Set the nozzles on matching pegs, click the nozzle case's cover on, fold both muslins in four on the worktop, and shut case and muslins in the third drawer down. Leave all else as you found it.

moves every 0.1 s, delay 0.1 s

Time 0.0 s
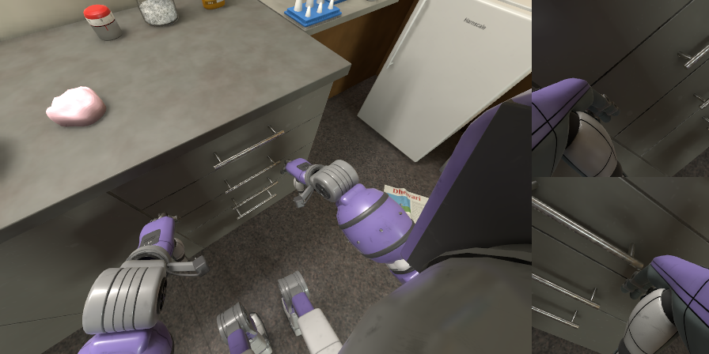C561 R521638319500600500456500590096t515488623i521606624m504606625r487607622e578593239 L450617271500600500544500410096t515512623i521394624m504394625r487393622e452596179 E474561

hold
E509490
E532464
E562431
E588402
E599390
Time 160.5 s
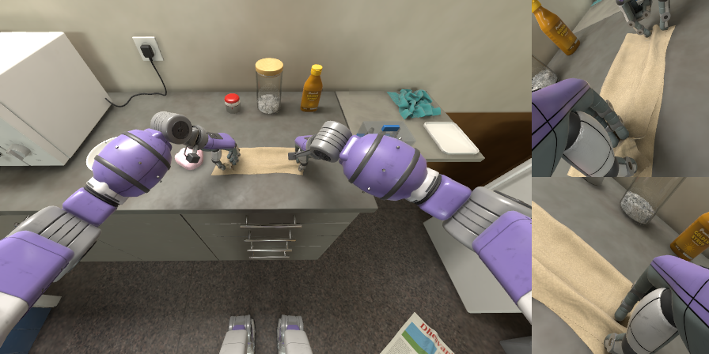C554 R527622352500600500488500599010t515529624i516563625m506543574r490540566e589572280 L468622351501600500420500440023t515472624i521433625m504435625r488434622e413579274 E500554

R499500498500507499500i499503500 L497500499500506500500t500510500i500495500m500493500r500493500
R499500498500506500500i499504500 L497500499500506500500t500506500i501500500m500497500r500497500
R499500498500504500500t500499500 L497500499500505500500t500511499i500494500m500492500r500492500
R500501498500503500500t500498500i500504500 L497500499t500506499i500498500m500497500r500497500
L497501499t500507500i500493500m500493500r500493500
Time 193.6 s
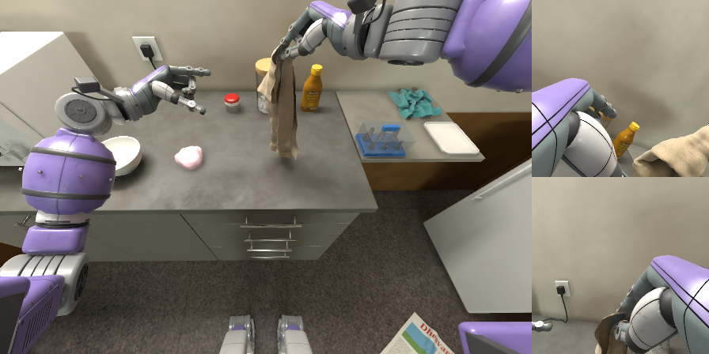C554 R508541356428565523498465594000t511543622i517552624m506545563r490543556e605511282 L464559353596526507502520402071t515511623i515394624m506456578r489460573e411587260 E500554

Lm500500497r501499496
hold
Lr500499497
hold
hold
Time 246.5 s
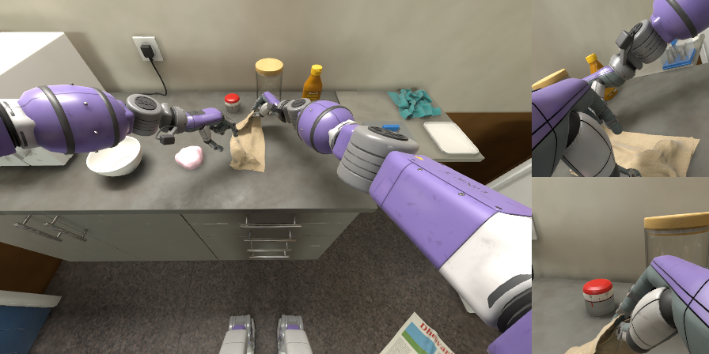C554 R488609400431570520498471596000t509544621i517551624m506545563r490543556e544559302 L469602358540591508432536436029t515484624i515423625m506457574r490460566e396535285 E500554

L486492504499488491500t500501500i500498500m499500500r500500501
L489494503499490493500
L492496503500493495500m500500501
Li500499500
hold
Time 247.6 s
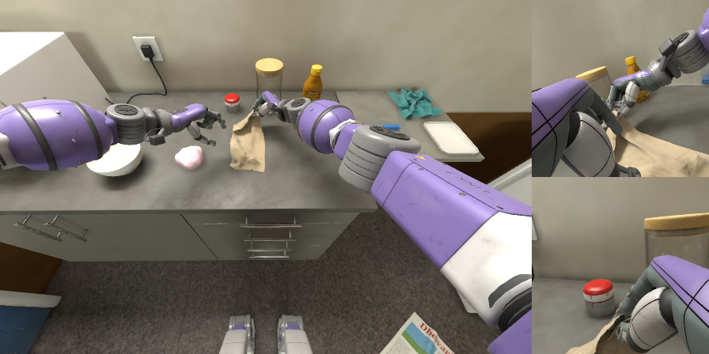C554 R488608401431570520498471596000t509545621i517551624m506545563r490543556e547558302 L463598361551584516454543423028t515483624i515423625m506457574r490460567e391540278 E500554

R504486496 L496499507494492492500t500499500
R504485496 L495499507494491491500i500501500
R503486495 L495499506495491490500
R503486494 L495499506494491490500
R503486492 L495499507494491491500
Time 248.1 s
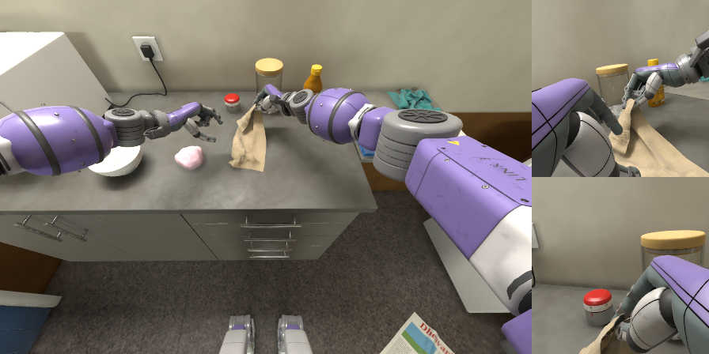C554 R490600398431570520498471596000t509545621i517551624m506545563r490543556e559549305 L461597365562576516473540413026t515482624i515424625m506457574r490460567e390544276 E500554

R502486492 L495498507495491491500
R502486491 L495499506494491491500
R502486491e514483501 L495499506494491491500
R502486491e514486499 L495499506494492491500
R501490492e510489499 L497500505496494493500
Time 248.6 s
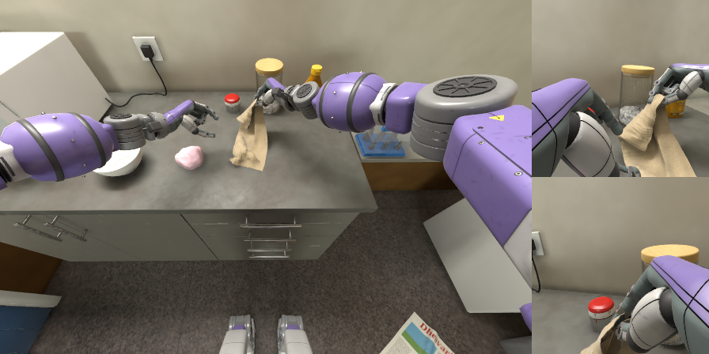C554 R491593394431570521499470596000t509545621i517551624m506545563r490543556e566541306 L459596368571568519492534406026t515482624i515424625m506457574r490460567e390546275 E500554

R501492495e506492500 L498500504497495495500
Re503496500 L499500502
hold
R500500500
hold
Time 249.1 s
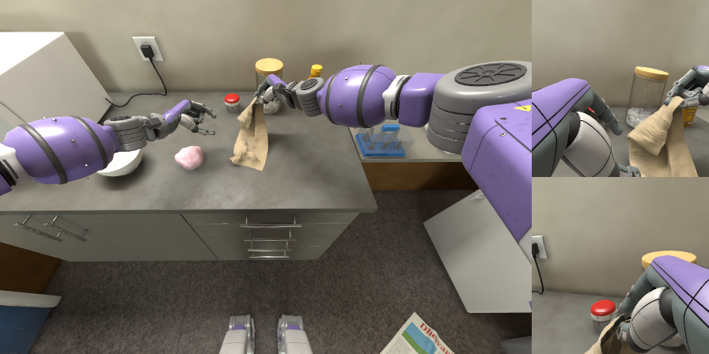C554 R491590392431570520498471596000t509545621i517551624m506545563r490543556e569537305 L458596369575563521501529404026t515482624i515424625m506457574r490460567e391548275 E500554

hold
hold
R499503502 L501502501501499501500t500499500
R498506504 L503503502502498504500t499500500
R498510507500500501500 L505505503503497506500
R497511508500499502500 L505504504504497507500
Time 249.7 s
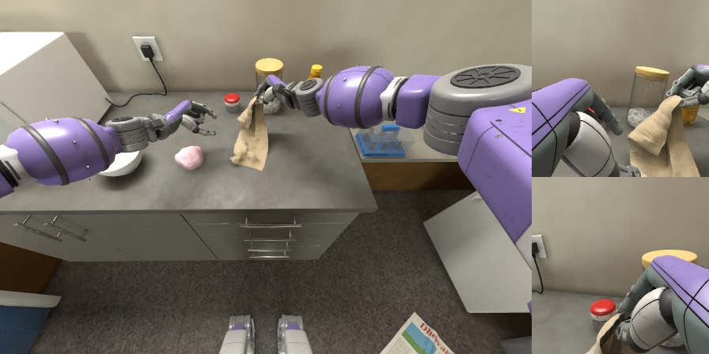C554 R491591393431570520498471596000t509545621i517551624m506545563r490543556e568539306 L458596370573565523502531405026t515481624i515424625m506457574r490460567e391548275 E500554

R497513509500499502500 L506506504504497508500i500501500
R497512509500500502500 L506506504504496509500
R497513508500501502500 L506507504504496509500
R497514508501502502500 L506506504505497508500t501500500i500499500
R498513507501504502500 L506506504505497508500i500501500
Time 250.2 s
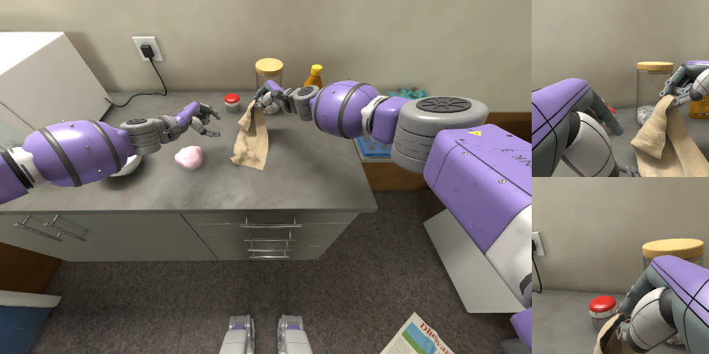C554 R489598397429567519498471596000t509545621i518551623m506545563r490543556e560549305 L461600372560573532503538408026t515481624i515425625m506457574r490460567e393551276 E500554

R497514507500505503500 L506507503504496508500
R496514507500506503500 L506506504504496508500i500501500
R496514506500507502500 L506506504504497508500
R497510504500506502500 L505505503503498507500
R498507503500504501500 L503504502502498505500
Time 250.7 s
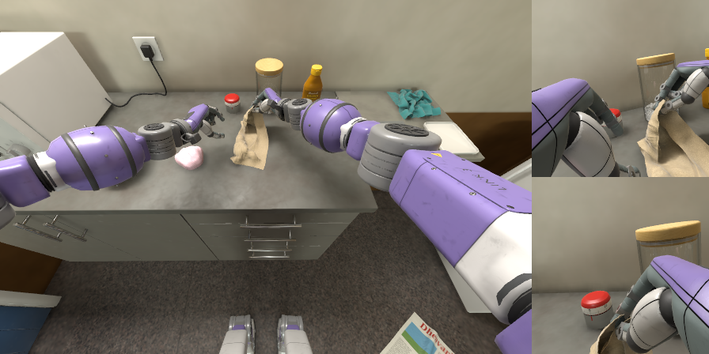C554 R488605401428564526508471595000t508545621i518550623m506545563r490543556e551558302 L463603375547578541502546411025t515481624i515426625m506457574r490460567e396555278 E500554

L501502501
R500501501500501500500
hold
hold
hold
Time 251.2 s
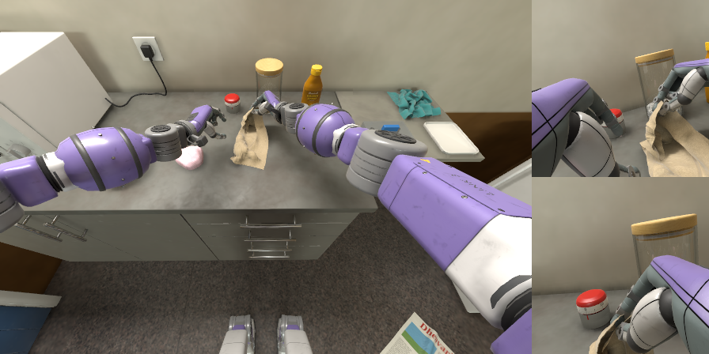C554 R487607402428563529512471595000t507545621i518550623m506545563r490543556e548560301 L464604376543579544501548412025t515481624i515426625m506457574r490460567e397556279 E500554

Ri505475485
Rt513519491i503487492
Ri501494497
Rt511514493i501497498
Ri501496497
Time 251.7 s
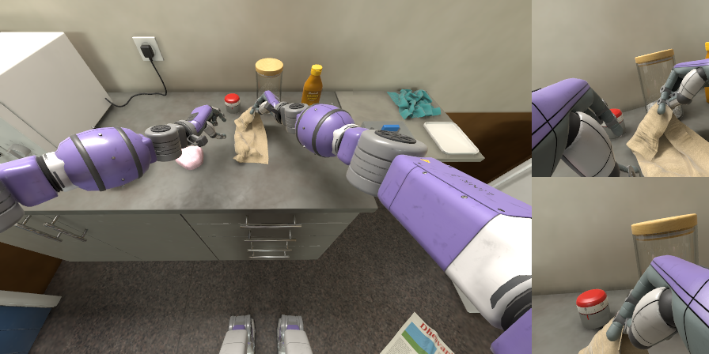C554 R487607402428563529512471595000t507555616i521532614m506546563r490543556e548560301 L464604376543579544501548412025t515481624i515426625m506457574r490460567e397556279 E500554

hold
hold
Ri501497498
hold
Rt509511494
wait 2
R500500499 L501500501501501501500
R502501499501500500500t509511495 L502501502502504504500
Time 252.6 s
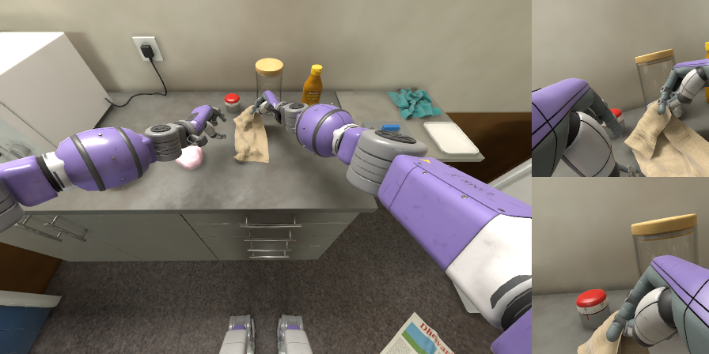C554 R487607402428563529512471595000t509557615i521531613m506547563r490543556e548560301 L464604376543579544501548412025t515481624i515426625m506457574r490460567e397556279 E500554

R504502499 L503501503502507506500
R505502499 L504501504502510508500
R504501499501499500500 L504501504503511510500
R505502498 L504501504504511510500
R505502498501499500500t509511494 L503501504503511510500
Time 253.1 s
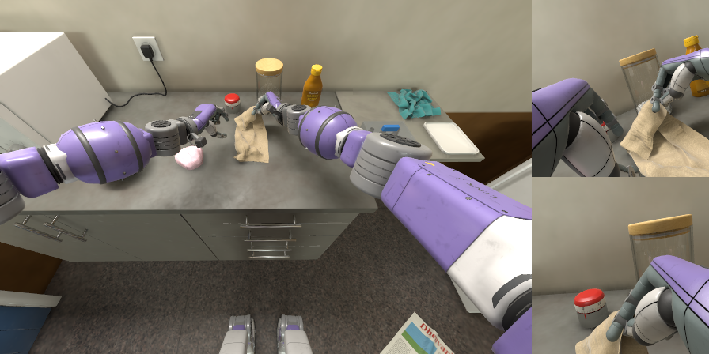C554 R489607401428563529512469594000t509557616i521531613m506547563r490543556e550562301 L465605377539582541483550415025t515481624i515426625m506457574r490460567e399553282 E500554

R505502498501499500500 L504501504503512510500
R505502498 L504501505503512510500
R506502498501499500500 L504502505503511510500
R506502499 L504500505503511510500
R504502498 L505501504503511510500
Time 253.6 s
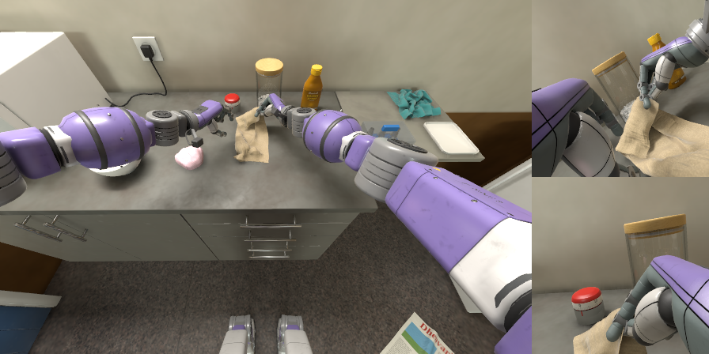C554 R492609400428562529510468594000t509558616i521531613m506547563r490543556e553564299 L468606380530587539454549426025t515481624i515426625m506457574r490460567e403546289 E500554

R504501498501499500500 L504501504503511510500
R505502498 L504502504503511510500
R506503498501499500500 L504502504503511510500
R505502498 L505501504503511510500
R504502499 L504501504503511510500
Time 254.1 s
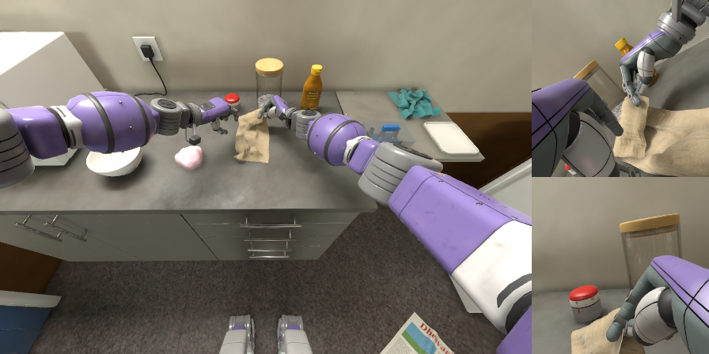C554 R494609399427562529509466594000t509558615i521531613m506547563r490543556e555565298 L469607382523589539433543439025t515481624i515426625m506457574r490460567e407542293 E500554

R503501499500499500500 L504501504503511510500
L504502504503511510500
L504502504503511510500
L505501503503511510500
L505501503503511510500
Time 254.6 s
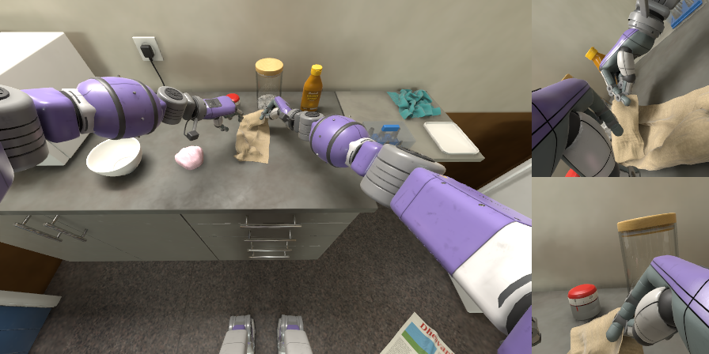C554 R496610399427562528507466594000t509558615i521531613m506547563r490543556e556566298 L471608384513591540414530459025t515481624i515426625m506457574r490460567e414538298 E500554

L504501504503512510500
L504503504503512510500
L504502504504511510500
L504502504504511510500
L505502504503511510500
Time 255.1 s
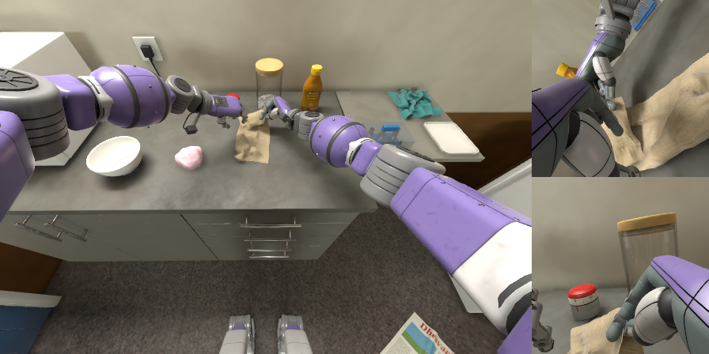C554 R496610399427562528507466594000t509558615i521531613m506547563r490543556e556566298 L473608386506590544404517478025t515481624i515426625m506457574r490460567e420537301 E500554

L505502504503511510500
L503501503503509508500
L502501502502507506500
L502500501501504504500
L501500501
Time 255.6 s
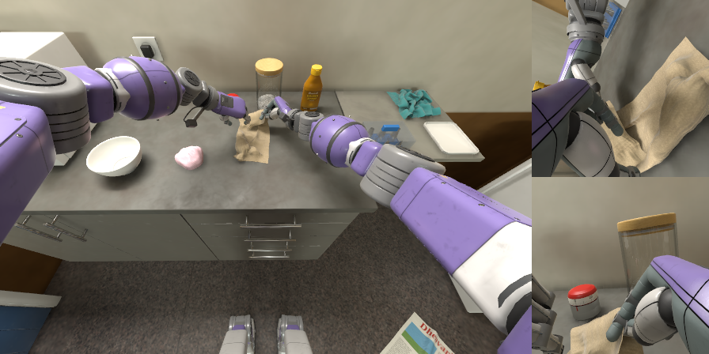C554 R496610399427562528507466594000t509558615i521531613m506547563r490543556e556566298 L475609388500588548400502497025t515481624i515426625m506457574r490460567e427536304 E500554

hold
hold
hold
L501503499503500500500
L503506499506500500500t500501500i500499500
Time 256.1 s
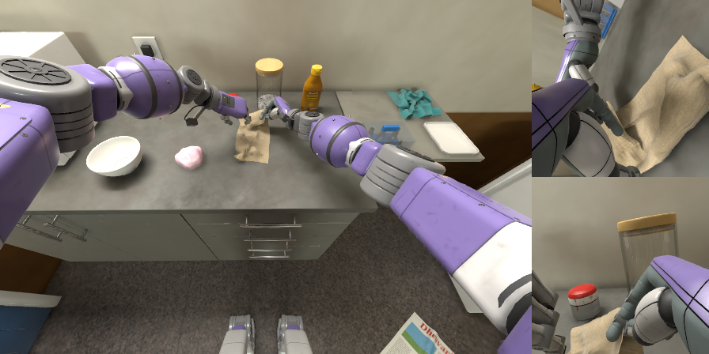C554 R496610399427562528507466594000t509558615i521531613m506547563r490543556e556566298 L475609388499587549400500498025t515481624i515426625m506457574r490460567e427536304 E500554

L503509500508500500500
L504510500510500500500i500498500
L505510499512500500500t500501500
L505511499512500500500t500502500i500498500
L504511500511500500500
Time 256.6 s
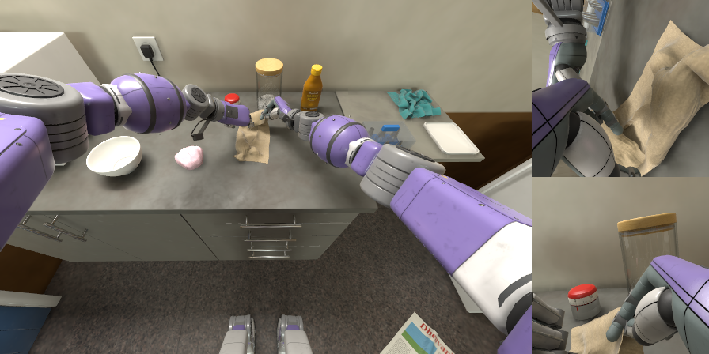C554 R496610399427562528507466594000t509558615i521531613m506547563r490543556e556566298 L477614389499577563400500498027t515482624i515424625m506457574r490460567e424540303 E500554

L504511501509500500500t500501500
L503510504506500500500
L502510506
L501509507501500500500
L500508507
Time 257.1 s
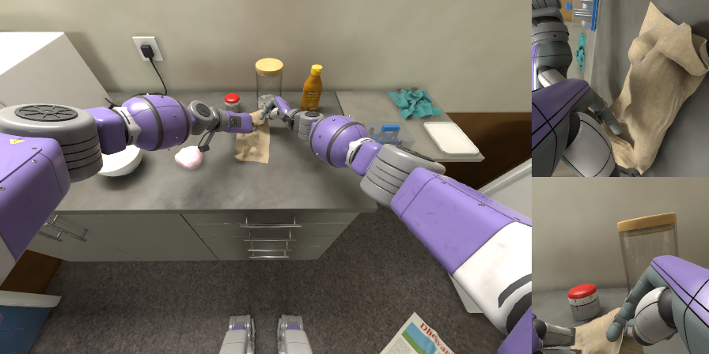C554 R496610399427562528507466594000t509558615i521531613m506547563r490543556e556566298 L479619391499570572400500498029t515484624i515423625m506457574r490460567e425550300 E500554

L500506509
L500504510
L500503510
L500502510
L500501509
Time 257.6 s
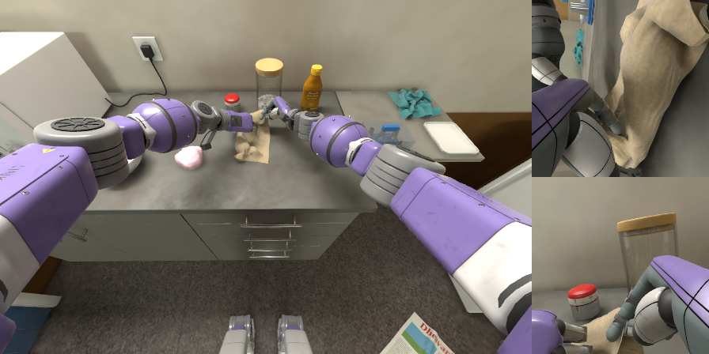C554 R496610399427562528508466594000t509558615i521531613m506547563r490543556e556566298 L479621396499570572400500498029t515484624i515423625m506457574r490460567e431554301 E500554

L500501506
hold
L500500501
hold
Lt500498500i500501500r500500499
Lt500492499i500507499m500500499r500500498
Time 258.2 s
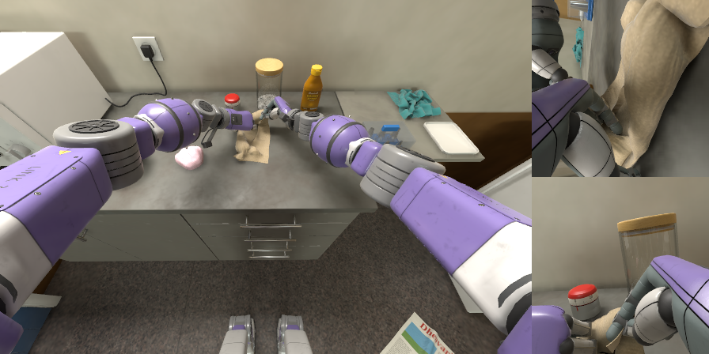C554 R496610399427562528507466594000t509558615i521531613m506547563r490543556e556566298 L479622398499570572400500498029t515484624i515423625m506457574r490460567e436555301 E500554

L500499500t500498500i500501500m500499500r500500499
Lt500492499i500507499m500500498r500500499
Lt501487498i501512498m500500497r500500497
Lt501484497i502516497
Lt501486497i502513498m500500497r500500497
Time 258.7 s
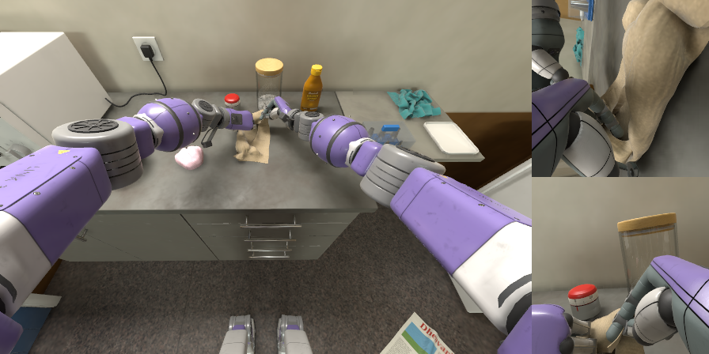C554 R496610399427562528507466594000t509558615i521531613m506547563r490543556e556566298 L479622398499570572400500498016t515474623i516431624m506457572r490460564e436555302 E500554

L499499501t500493498i500506499m500500497r500500497
Lt500499501i500501501m500500497
L500499500t499502501i499498501m500500497r500500497
Lt499503502i499497502m500500497r500499497
Lt500503501i499497501m500500499r500500499
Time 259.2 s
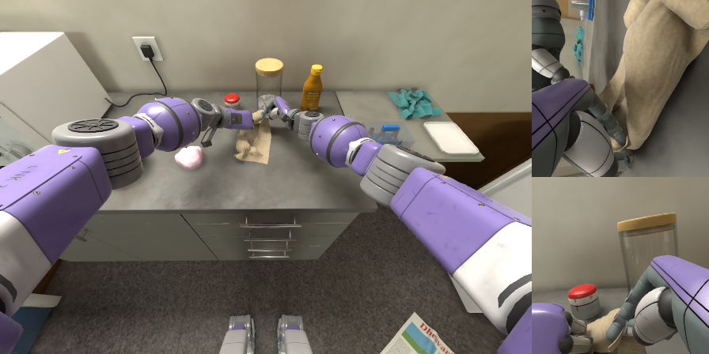C554 R496610399427562528507466594000t509558615i521531613m506547563r490543556e556566298 L479621398499570572400500498000t516464622i517441623m506456567r490460559e436555302 E500554

L500499500t500505501i499496501m500500502r500500503
Lt500507501i499494501m500500504r500501506
Lt499507501i499494501m500500504r500501506
Lr500500505
Lt500503501m500500502
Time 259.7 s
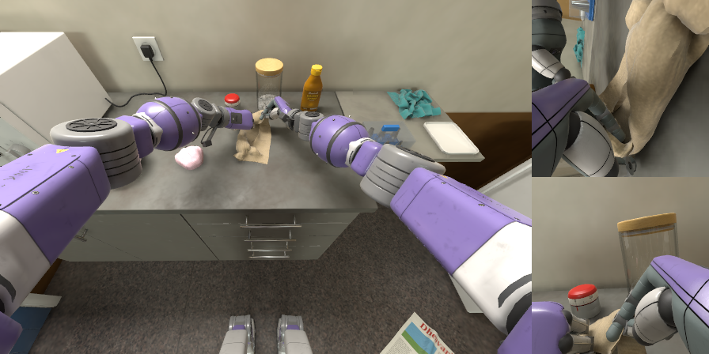C554 R496610399427562528507466594000t509558615i521531613m506547563r490543556e556566298 L479621398499570572400500498012t515472624i515433625m507457570r490460564e435555302 E500554

Lt500497500i500502500m500500504
Lt501491499i501507499m500500502r500500499
Lt500497500i500504500m500500502r499500500
L500499500t500496499i500504499r500500499
Lt500491498i501509498m500500498r500499498
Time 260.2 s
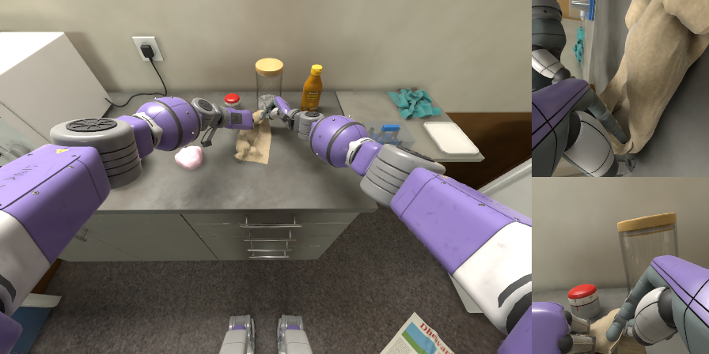C554 R496610399427562528507466594000t509558615i521531613m506547563r490543556e556566298 L479621398499570572400500498006t515468624i515437625m507457574r490460566e435555302 E500554

Lt501485495i502514495m500500497r501500497
Li502512496m500500497r500500497
Lt501490497i501509497m500500497r500500497
Lt501491497m500500497r500500497
Lm500500497r500500497
L499499501t501489496i502510496m500500497r500499497
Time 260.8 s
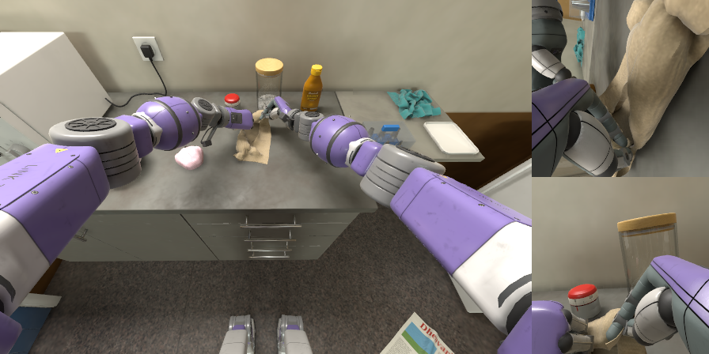C554 R496610399427562528507466594000t509558615i521530613m506547563r490543556e556566298 L479621398499570572400500498000t516460622i516445623m507457569r490459561e435555302 E500554

Lm500500497r500499497
L500499500m500500497
Lm500500497r500499498
Lm500499498
Lm500499498r500499499
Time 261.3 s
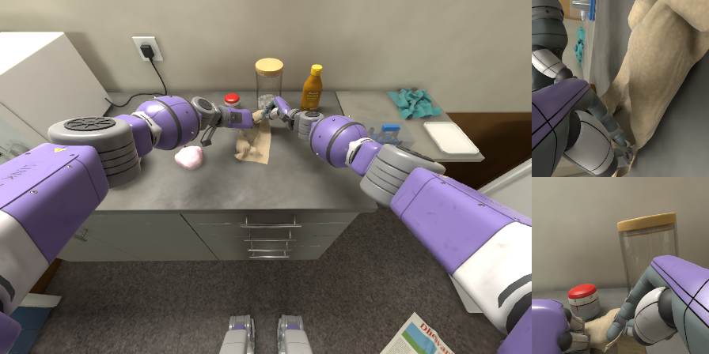C554 R496610399427562528507466594000t509558615i521530613m506547563r490543556e556566298 L478620398499570572400500498000t516460622i517445623m507456564r490458557e435554302 E500554

Lr500499499
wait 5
L499498500
L498496499
L496493499
L496491498
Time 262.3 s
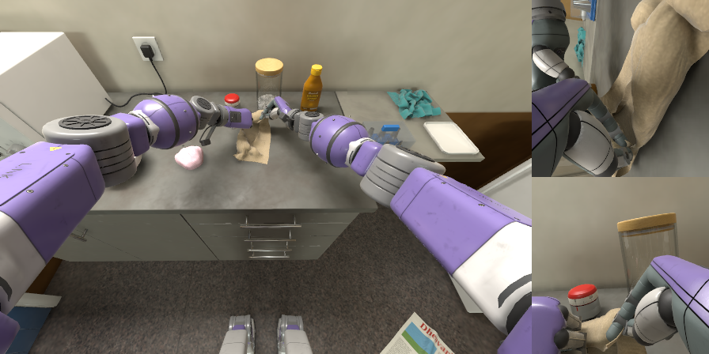C554 R496610399427562528507466594000t509558615i521530613m506547563r490543556e556566298 L478619398499570572400500498000t516460622i517445623m507455563r490457555e434554302 E500554

L496491498
L496492498
L496491498
L496491497
L496492496
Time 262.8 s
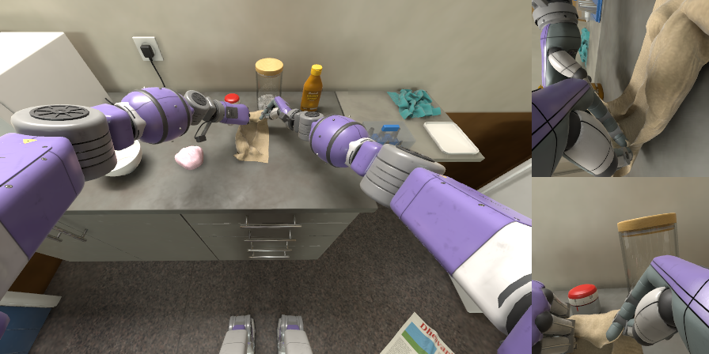C554 R495610399427562528507466594000t509558615i521530613m506547563r490543556e556566298 L476615397499570572400500498000t516460622i517444623m507455563r490457555e428549302 E500554

L496491497
L497493497
L498495498
hold
L499500500
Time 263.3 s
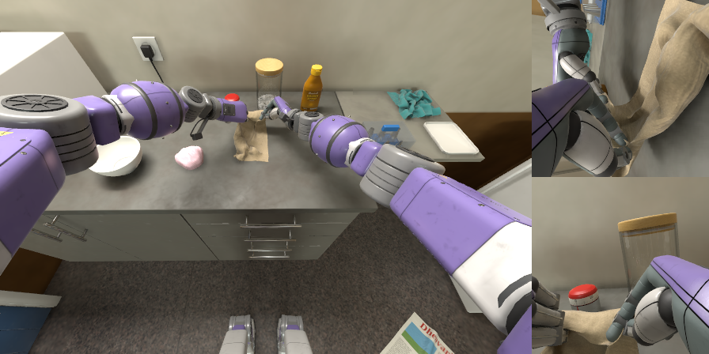C554 R495610399427562528508466594000t509558615i521530613m506547563r490543556e556566298 L475611395499570572400500498000t516459622i517444624m507455563r490457555e424545301 E500554

Li501512496
hold
L499500500
L498500500t501495498i501507497m500500502r500501502
L497500500t501504501i500499500m499501507r500503506
L497499500t500512502i499492501r500501507
L497499500i499494501m499500509r500500507
